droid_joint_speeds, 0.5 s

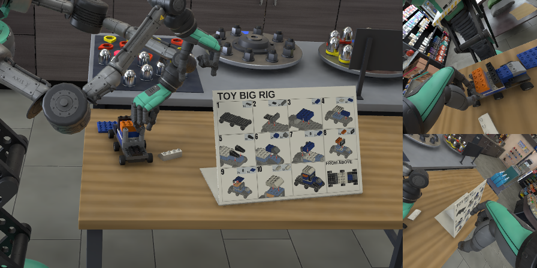R joints 65 27 -32 93 49 -94 12, 581 -132 345, 0 1 -100, 91 41 1, 50, tips 15 2 124, 15 92 125, 6 43 74, -10 40 66, -21 39 60. L joints 75 14 -85 53 107 -100 -121, 467 58 97, -1 0 -100, 94 34 -1, 6, tips 15 -32 124, 16 -62 126, 6 -43 74, -10 -40 66, -21 -39 59. Torso joints 305. Base. Camera 350 -1650 969, 15 88 -46, 99 -12 8

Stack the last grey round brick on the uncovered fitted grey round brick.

[0.00, 0.00, 0.00, 0.00, 0.00, 0.00, 0.00, 0.47, 0.000, 0.000, 0.000, 0.000, 0.000, 0.000, 0.000, 0.000, 0.000, 0.000, 0.000, 0.000, 0.000, 0.000, 0.000, 0.03, 0.01, 0.06, -0.08, 0.06, -0.13, -0.05, 1.00, 0.000, -0.012, 0.000, 0.002, 0.016, 0.000, 0.000, 0.000, 0.000, 0.000, 0.000, 0.000, 0.000, 0.000, 0.000, 0.000, 0.000, 0.000, 0.000]
